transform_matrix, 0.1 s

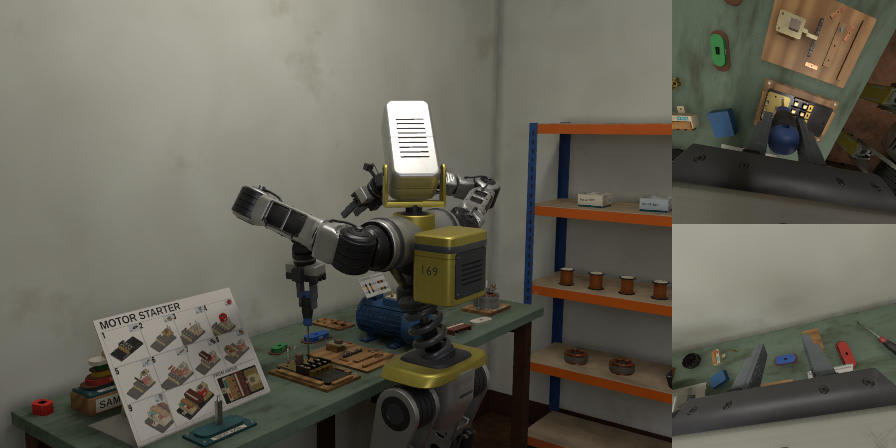R 484 -291 424, 78 0 -62, 0 -100 0, 50. L 413 -12 196, 1 -10 -99, -100 -9 0, 32. Base. Camera -972 1449 717, 65 -75 -14, -75 -66 0
right matrix: 0.622 -0.002 0.783 0.484 -0.004 -1.000 0.000 -0.291 0.783 -0.003 -0.622 0.424; gripper: 0.050
left matrix: 0.089 -0.996 0.009 0.413 -0.991 -0.089 -0.103 -0.012 0.103 0.000 -0.995 0.196; gripper: 0.032
base: 0.000 0.000 0.000

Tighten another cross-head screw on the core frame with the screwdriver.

right matrix: 0.621 -0.002 0.784 0.484 -0.003 -1.000 0.000 -0.291 0.784 -0.003 -0.621 0.424
left matrix: 0.566 -0.823 0.051 0.413 -0.819 -0.568 -0.081 -0.012 0.095 0.004 -0.995 0.196; gripper: 0.023
